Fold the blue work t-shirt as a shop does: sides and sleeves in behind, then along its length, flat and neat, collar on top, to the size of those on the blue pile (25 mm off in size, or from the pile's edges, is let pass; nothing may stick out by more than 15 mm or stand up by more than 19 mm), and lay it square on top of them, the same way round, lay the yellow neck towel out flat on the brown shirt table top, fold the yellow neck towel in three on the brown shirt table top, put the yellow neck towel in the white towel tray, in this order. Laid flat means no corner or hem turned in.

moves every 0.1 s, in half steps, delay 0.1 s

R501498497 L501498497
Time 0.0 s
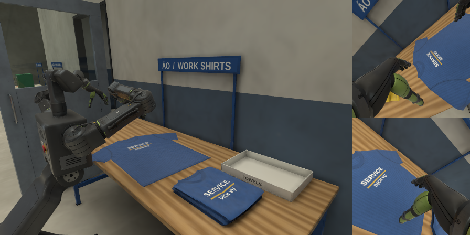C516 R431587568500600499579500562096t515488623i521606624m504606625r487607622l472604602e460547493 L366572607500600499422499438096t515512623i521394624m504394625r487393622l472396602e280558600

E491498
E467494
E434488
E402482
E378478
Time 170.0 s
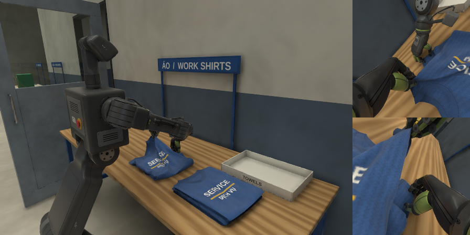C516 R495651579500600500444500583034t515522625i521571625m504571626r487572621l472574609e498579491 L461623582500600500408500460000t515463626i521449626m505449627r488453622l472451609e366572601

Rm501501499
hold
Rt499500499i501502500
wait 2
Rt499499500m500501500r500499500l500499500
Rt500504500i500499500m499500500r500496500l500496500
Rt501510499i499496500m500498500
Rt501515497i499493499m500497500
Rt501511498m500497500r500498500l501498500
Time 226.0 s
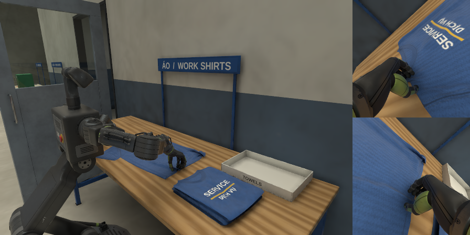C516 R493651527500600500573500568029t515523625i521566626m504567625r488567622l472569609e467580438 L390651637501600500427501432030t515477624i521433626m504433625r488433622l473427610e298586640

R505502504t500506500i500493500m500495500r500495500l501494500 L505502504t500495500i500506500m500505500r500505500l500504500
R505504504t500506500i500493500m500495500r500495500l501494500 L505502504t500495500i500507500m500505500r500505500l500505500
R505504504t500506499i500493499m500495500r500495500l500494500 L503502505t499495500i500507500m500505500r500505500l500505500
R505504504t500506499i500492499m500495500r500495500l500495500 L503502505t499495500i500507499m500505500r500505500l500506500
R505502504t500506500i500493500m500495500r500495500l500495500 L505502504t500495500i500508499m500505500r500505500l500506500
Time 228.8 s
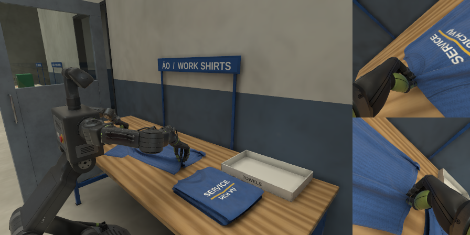C516 R502641535500600500573500568000t514537625i521551626m503550626r487547622l472549610e471576444 L398640645500600500427500432001t515465625i521449626m503450625r487452622l473451609e303585642

R532460530 L534460532
R535458533 L534458532
R535458533 L534460532
R534460532i497476488 L535460533
R534458532 L535460533
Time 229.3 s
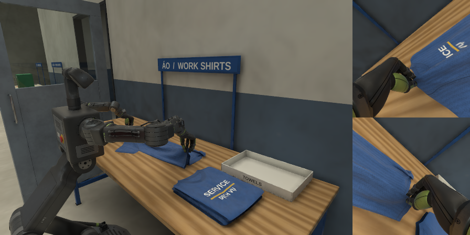C516 R511630544500600499573500568000t514537625i521551626m503550626r487547622l472549610e475572452 L407630654500600500427500432001t515465625i521449626m503450625r487452622l473451609e311583646

R534458532 L534460532
R532458530e512480540 L532458530
R530458529e508478535 L530458529
R530458529e509484537 L530458529
R532460528e507486539 L529460528
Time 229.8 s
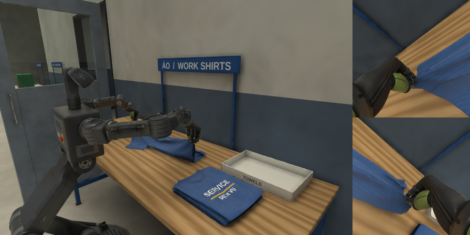C516 R521619552500600499573500568000t515537625i522551626m503550626r487547622l472549610e478567462 L417619663500600500427500432001t515465625i521449626m503450625r487452622l473451609e321581648

R532460528e506484541 L530456529
R532458528501500498500 L530458529
R530456529 L530458529
R530458529 L530458529
R530458529 L530458529
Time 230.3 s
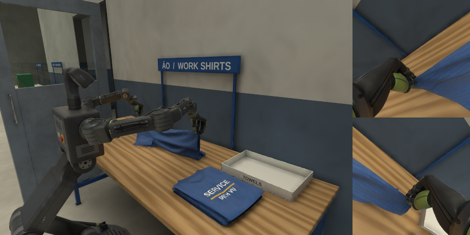C516 R530609561500600500573500568000t515537625i522551626m503550626r487547622l472549610e480564473 L426609671500600500427500432001t515465625i521449626m503450625r487452622l473451609e331578649

R532458528 L530458529501500498500
R532458528 L530458529
R529460528 L529458528
R526464526 L527462524
R524466521 L524466521
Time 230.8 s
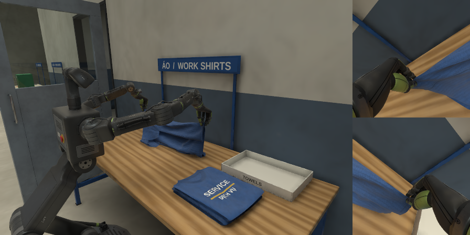C516 R539598569500600500573500569000t515537625i522551626m503550626r487547622l472549610e480560487 L435598679500600500427500432001t515465625i521449626m503450625r487452622l473451609e343574648

R518474516 L518474516
R510484510 L510482510
R503492502 L502490504
hold
R498496496
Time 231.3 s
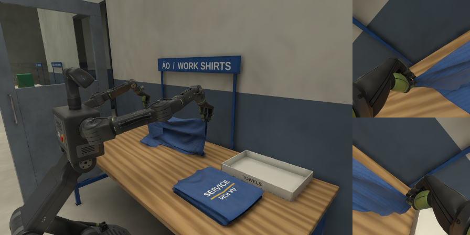C516 R542594573501600500573500568000t515537625i522551626m503550626r487547622l472549610e478559497 L438593683500600501427500432001t515465625i521449626m503450625r487452622l473451609e350571647

hold
hold
hold
hold
R497498495 L498498496
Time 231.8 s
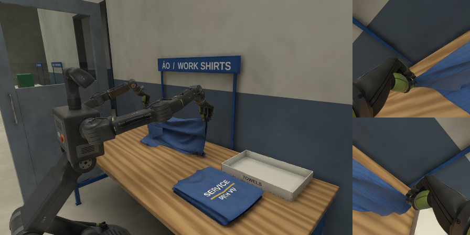C516 R543594573501600500573499568000t515537625i522551626m503550626r487547622l472549610e478559497 L438593683500600501427501432001t515465625i521449626m503450625r487452622l473451609e349571647

hold
hold
R498496499500500503500
hold
R496498499500500500500
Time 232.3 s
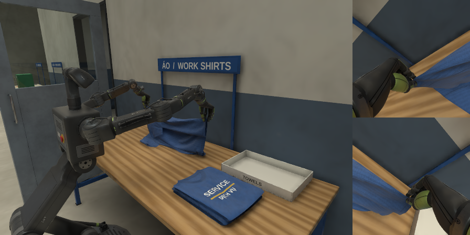C516 R542593572500600500573500568000t515537625i522551626m503550626r487547622l472549610e478559497 L438593683500600501427501432001t515465625i521449626m503450625r487452622l473451609e349571647

R497498498
hold
hold
hold
hold
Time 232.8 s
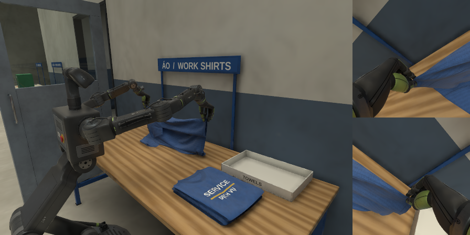C516 R542593572500600500573500568000t515537625i522551626m503550626r487547622l472549610e478559497 L438593683500600501427501432001t515465625i521449626m503450625r487452622l473451609e349571647

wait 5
R499498494 L496496499
R502498494 L493496502
R503498492 L493496502
L495498503
R499498494 L496498502
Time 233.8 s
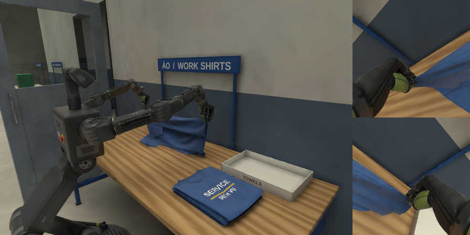C516 R543594572500600500573500568000t515537625i522551626m503550626r487547622l472549610e478559497 L437593683500600501427501432001t515465625i521449626m503450625r487452622l473451609e349571647

hold
hold
hold
hold
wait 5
R495490493 L495490496
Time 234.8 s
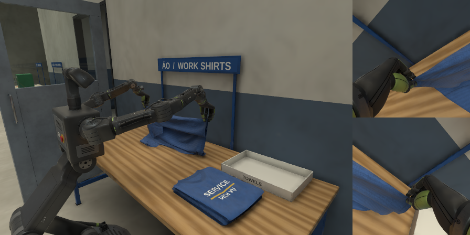C516 R543594571500600500573500568000t515537625i522551626m503550626r487547622l472549610e478559496 L437593684500600501427501432001t515465625i521449626m503450625r487452622l473451609e349571647

R490482490 L492482491
R484472482500502500500e496482479 L487472487498502499500
R476464476 L482464484
R472458470500502500500 L478458480500502500500
R469456468500502500500 L476456476e490478500
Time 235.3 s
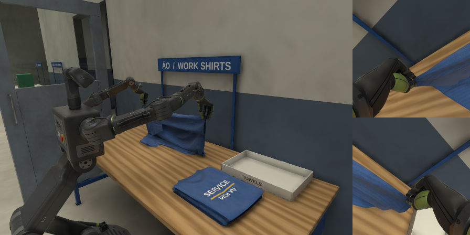C516 R540588567500600500574500568000t515537625i522551626m503550626r487547622l472549610e478556491 L434587681501600500426501432001t515465625i521449626m503450625r487452622l473451609e347569647

R468456467500502500500 L474458474500502500500e487478500
R466460465500502500500 L473460473500502500500e484484500
R463464466501502498500 L473462473501502498500e482488501
R462466465502502497500 L470466474501502498500
R460468463502502497500 L467468471502502497500
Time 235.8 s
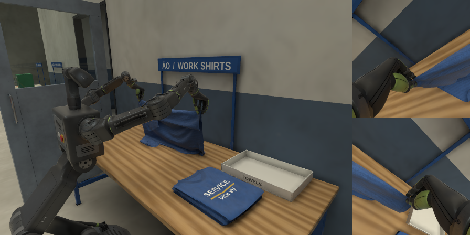C516 R531577559501600501575498566000t515537625i522551626m503550626r487547622l472549610e477551479 L428577675501600501425502434001t515465625i521449626m503449625r487452622l473451609e342565648

R459466462502502497500 L465468470502502497500
R459468462502502497500 L465468470502502497500
R457470461502500497500 L464470469502502497500
R457472461502500497500e485494455 L464472469504502495500
R457472461502502497500 L462472467502502497500
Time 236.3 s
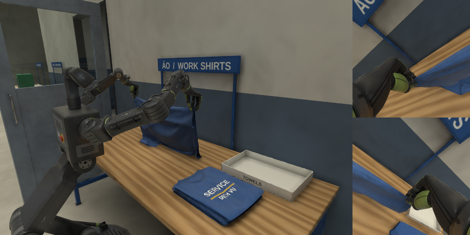C516 R520569549505600504576494565000t515537625i522551626m503550626r487547622l472549610e474550466 L419569667505600504424506435001t515465625i521449626m503449625r487452622l473451609e333564648

R454474461502502497500 L461474466502502497500
R454476461502502497500 L462474467502502497500
R457476461502502497500 L462476467502502497500
R456476462504500498500 L462478467502502497500e468494495
R454478461502500497500 L461478466502502497500
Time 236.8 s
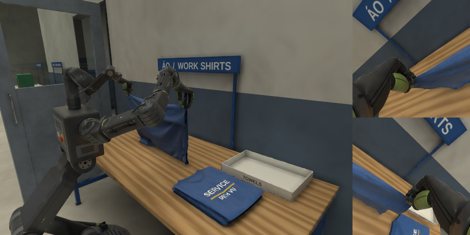C516 R508563539509599506577489563000t515537625i522551626m503550626r487547622l472549610e470551454 L409563658508599507423511436001t515465625i521449626m503449625r487452622l473451609e325563647

R454480461502502497500 L459478465502502497500
R454480461 L461480466502500497500
R454480461501500498500e482502468 L459482468502500497500
R454482461502500497500 L459482465502502497500
R454482461502500497500 L457482464
